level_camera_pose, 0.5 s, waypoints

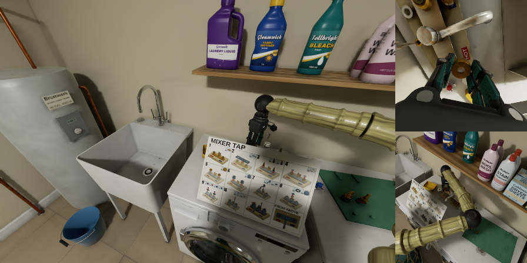R 315 486 611, 0 100 0, -82 0 -57, 38. Base. Camera 1476, 0 56 83, 100 0 0
R579622403500600500418500443038 B500500500

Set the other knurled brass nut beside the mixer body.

R577628400500600499403500523030
